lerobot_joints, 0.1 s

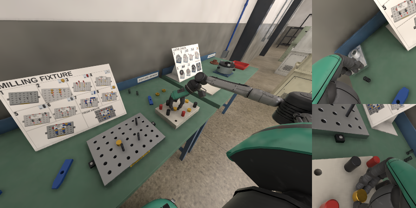R joints 60 77 -62 90 114 -60 -59, 481 -369 51, 0 0 -100, 50 87 0, 18, tips 15 28 125, 24 61 126, 6 62 126, -10 40 66, -21 39 60. L joints 119 111 -102 130 72 -71 31, 385 424 178, 1 -1 -100, -98 -17 -1, 96, tips 15 12 123, 21 -106 124, 4 -106 125, -13 -107 122, -28 -104 102. Torso joints 273. Base. Head -26 35. Camera 120 -39 476, 67 -36 -65, -44 -90 4
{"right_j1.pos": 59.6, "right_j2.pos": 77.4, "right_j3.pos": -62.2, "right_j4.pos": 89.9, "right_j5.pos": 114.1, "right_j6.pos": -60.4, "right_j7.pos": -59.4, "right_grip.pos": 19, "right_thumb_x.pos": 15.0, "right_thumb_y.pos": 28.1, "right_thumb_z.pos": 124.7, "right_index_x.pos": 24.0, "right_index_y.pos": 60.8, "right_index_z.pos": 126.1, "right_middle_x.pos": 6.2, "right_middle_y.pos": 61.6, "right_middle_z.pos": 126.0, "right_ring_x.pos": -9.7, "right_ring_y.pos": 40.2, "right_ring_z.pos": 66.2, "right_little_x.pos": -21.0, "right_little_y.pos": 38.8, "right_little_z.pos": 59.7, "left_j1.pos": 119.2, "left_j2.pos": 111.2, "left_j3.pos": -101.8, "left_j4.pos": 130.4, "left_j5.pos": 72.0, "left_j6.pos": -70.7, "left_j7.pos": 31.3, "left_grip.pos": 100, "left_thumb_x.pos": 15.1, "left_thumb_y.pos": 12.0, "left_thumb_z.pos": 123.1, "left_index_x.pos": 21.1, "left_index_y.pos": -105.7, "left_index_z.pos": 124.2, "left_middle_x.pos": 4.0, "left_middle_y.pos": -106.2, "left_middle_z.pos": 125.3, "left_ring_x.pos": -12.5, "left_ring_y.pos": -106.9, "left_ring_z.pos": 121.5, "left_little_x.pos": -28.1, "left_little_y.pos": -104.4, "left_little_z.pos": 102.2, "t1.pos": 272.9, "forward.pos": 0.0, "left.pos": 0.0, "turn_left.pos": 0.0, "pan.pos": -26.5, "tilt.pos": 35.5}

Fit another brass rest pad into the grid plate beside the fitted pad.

{"right_j1.pos": 59.6, "right_j2.pos": 77.4, "right_j3.pos": -62.2, "right_j4.pos": 89.9, "right_j5.pos": 114.1, "right_j6.pos": -60.4, "right_j7.pos": -59.3, "right_grip.pos": 1, "right_thumb_x.pos": 17.0, "right_thumb_y.pos": 51.3, "right_thumb_z.pos": 117.1, "right_index_x.pos": 22.1, "right_index_y.pos": 51.4, "right_index_z.pos": 122.1, "right_middle_x.pos": 6.2, "right_middle_y.pos": 53.2, "right_middle_z.pos": 121.9, "right_ring_x.pos": -9.7, "right_ring_y.pos": 40.2, "right_ring_z.pos": 63.2, "right_little_x.pos": -21.1, "right_little_y.pos": 38.8, "right_little_z.pos": 57.7, "left_j1.pos": 119.2, "left_j2.pos": 111.3, "left_j3.pos": -101.8, "left_j4.pos": 130.4, "left_j5.pos": 72.0, "left_j6.pos": -70.7, "left_j7.pos": 31.3, "left_grip.pos": 100, "left_thumb_x.pos": 15.1, "left_thumb_y.pos": 12.0, "left_thumb_z.pos": 123.1, "left_index_x.pos": 21.1, "left_index_y.pos": -105.7, "left_index_z.pos": 124.2, "left_middle_x.pos": 4.0, "left_middle_y.pos": -106.2, "left_middle_z.pos": 125.3, "left_ring_x.pos": -12.5, "left_ring_y.pos": -106.9, "left_ring_z.pos": 121.5, "left_little_x.pos": -28.1, "left_little_y.pos": -104.4, "left_little_z.pos": 102.2, "t1.pos": 272.9, "forward.pos": 0.2, "left.pos": 0.0, "turn_left.pos": 0.0, "pan.pos": -26.4, "tilt.pos": 35.4}
